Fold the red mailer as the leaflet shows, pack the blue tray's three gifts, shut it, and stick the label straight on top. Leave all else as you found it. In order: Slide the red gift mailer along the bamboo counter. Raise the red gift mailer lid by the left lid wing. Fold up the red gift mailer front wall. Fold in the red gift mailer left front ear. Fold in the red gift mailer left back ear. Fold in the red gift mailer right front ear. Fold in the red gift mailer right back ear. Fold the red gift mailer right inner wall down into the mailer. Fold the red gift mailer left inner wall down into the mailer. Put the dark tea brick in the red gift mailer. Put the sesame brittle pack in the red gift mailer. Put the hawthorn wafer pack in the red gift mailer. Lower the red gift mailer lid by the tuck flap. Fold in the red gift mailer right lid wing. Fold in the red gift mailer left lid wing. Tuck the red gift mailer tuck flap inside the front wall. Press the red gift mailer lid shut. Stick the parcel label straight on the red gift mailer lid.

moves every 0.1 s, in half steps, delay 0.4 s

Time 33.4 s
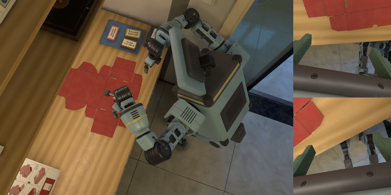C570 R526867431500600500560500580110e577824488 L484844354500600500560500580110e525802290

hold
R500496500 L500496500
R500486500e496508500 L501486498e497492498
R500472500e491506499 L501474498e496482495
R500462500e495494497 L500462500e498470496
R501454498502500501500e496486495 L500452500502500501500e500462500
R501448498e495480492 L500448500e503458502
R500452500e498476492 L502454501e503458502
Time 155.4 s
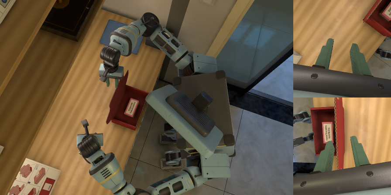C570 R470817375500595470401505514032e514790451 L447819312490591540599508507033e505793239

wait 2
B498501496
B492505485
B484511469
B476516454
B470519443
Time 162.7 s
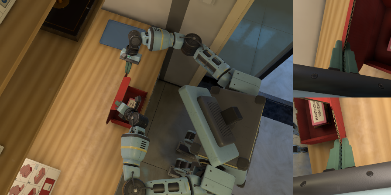C570 R488852411482583447406500533002e575813438 L476838359447558562560577479002e499802249

L498512499518500554500e507566504
L496512500521498558500e509568508
L496514500521498560500e512568515
R502500501497500501500 L493512500521496560500e513562520
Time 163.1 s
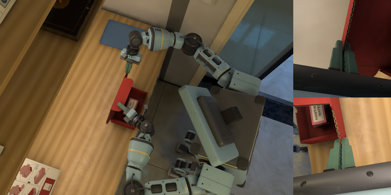C570 R488852411481583448406499533002e576813438 L478841359430523568524597492002e499816247

L493512500522496563500e514558530
R503500499 L498504499509496527500
L501490498491496473500e503504480
L502482497480496445500e505502465
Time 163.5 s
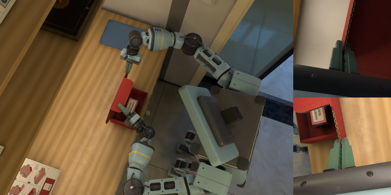C570 R488852411481584448406499533002e576813438 L477844359430482569481598507003e501830248

L500482496481498443500e500490477
L498484499483500445516
L497486501482498446500
L497486501482498446500
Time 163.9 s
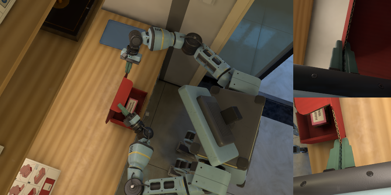C570 R488852411481583447406499533002e576813438 L477844359430480568478597507002e502836249

L504486498484500454500
L513484487488502469500
L524482473494500482514
L536474457497500489500e502470466
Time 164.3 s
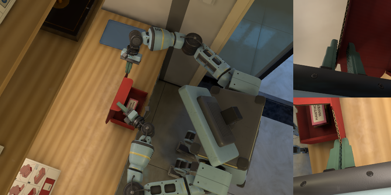C570 R488852411481583447406500533002e576814438 L477841359429521568521597492019e501829246

L530472444496502483500e508462449
L508482434491502466500
L487488431488504450500
L473496445488504443500e516478451
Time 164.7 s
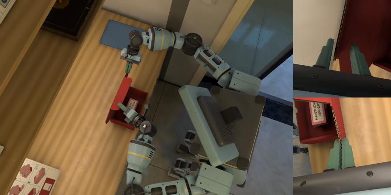C570 R488852411481583447406500533002e576814438 L481837355436540566541590486033e500820245

L460500466488504440500e504510490
L454504479487506438500e493530519
L454508488490506437500e486526541
L452508494489506439500e484508556
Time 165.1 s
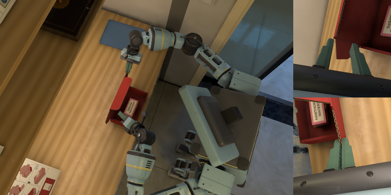C570 R488852411481583447406500533002e576813438 L482833340452560564565574479033e503811231

L453516499488504443500
L456532510490504451500
L464542513493502462500
L481524507495500481500
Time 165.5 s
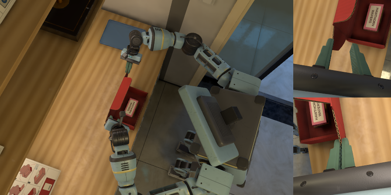C570 R488852411481583447406500533002e576814439 L472834336488580558590534472033e502815233

hold
hold
hold
L497502501500500500500
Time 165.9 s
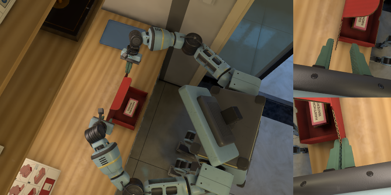C570 R488852411481583447406500533002e576814438 L463841338518583553595500468033e499816249

hold
R502500501 L500500500
hold
hold
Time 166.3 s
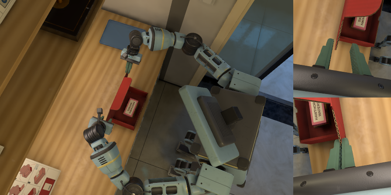C570 R488852411481583447406500533002e576813438 L463841338518583553595500468033e498816250

hold
L495522504500502500500
L489546510500504500500
L494558510
L499552509
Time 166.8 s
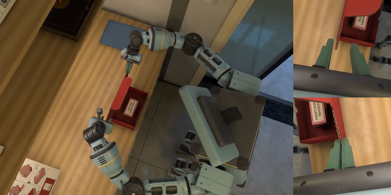C570 R489852411481583447406500533002e576814439 L463841338518583553595500468033e498816250

L501532503
hold
hold
L500500500500500500468
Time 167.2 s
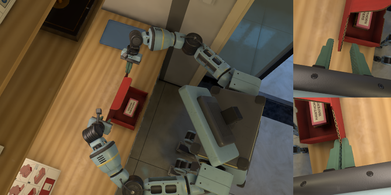C570 R489852411481583447406500533002e576814439 L462849339519583552594500466033e499820252

hold
hold
hold
hold
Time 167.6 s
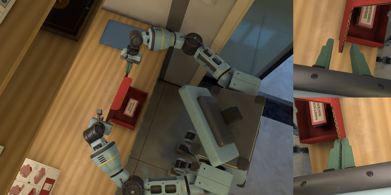C570 R489852411481583447406500533002e576814439 L462853340519583553594500466033e499822252

hold
hold
hold
R508498495502526501500 L511502497501476503500
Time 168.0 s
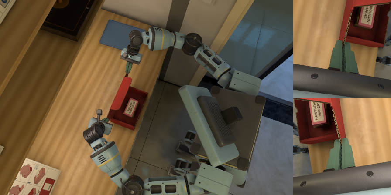C570 R489852411481583447406500533002e576814439 L462853340519583553594500466002e499822252

R517498492502552501500 L522502495501452503500e508502434
R525498487502560504500e573482550 L531502496502444504500
R522500483501560503500e564472537 L531502500503442502500
R522500480499562502500e548474525 L529502502503440499500
R518500478499560502500e533476516 L527504505503440499500e506512487
R515502476499558502500e516484508 L526504507502444501500e504536509
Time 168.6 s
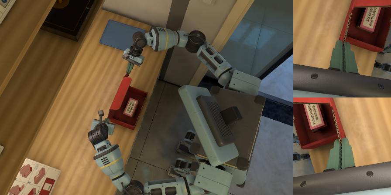C570 R490852410470583452414499551002e583814444 L464853339508583555599501483002e500822245

R513502475497556501500e502502501 L525504509502444501500e502550527
R510502473496558502500e487526494 L525504513504440500500e500550545
R506504471498564503500e469544485 L523504516504436500500e497536557
R505504470497566505500e452548475 L522506521504434500500e495518570
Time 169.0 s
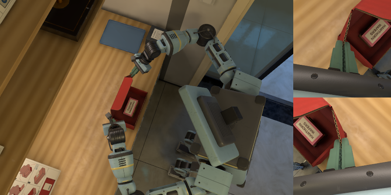C570 R495852406449581472446496584002e595808451 L470853339481581555596503529002e502823236

R501504468496570507500 L523506524508430503500e492504582
R499504467496570510500 L522508525511430505500e497506588
R500506469496562514500 L520510522512440507500
R504510474498548518500 L519512514513454513500
